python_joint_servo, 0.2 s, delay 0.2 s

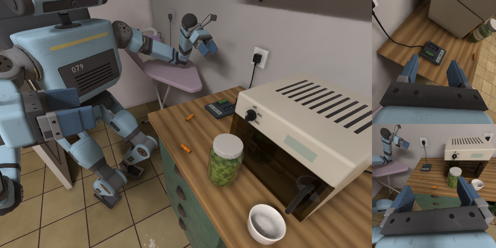R joints 44 35 4 104 -79 84 -33, 592 -350 342, 36 91 -19, 93 -35 9, 94. L joints 44 47 -17 125 -128 87 34, 582 323 254, 77 -24 -59, -21 -97 12, 64. Torso joints 287. Camera 896 -491 525, -37 67 -64, 88 48 -1
right.servo_j([0.776, 0.608, 0.076, 1.810, -1.380, 1.470, -0.570])
right.gripper.move(0.094)
left.servo_j([0.774, 0.826, -0.305, 2.179, -2.230, 1.518, 0.600])
left.gripper.move(0.064)
torso.move(0.287)

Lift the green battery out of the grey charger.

right.servo_j([0.777, 0.609, 0.076, 1.810, -1.379, 1.470, -0.569])
left.servo_j([0.971, 0.707, -0.664, 1.996, -2.375, 1.818, 1.163])
left.gripper.move(0.044)
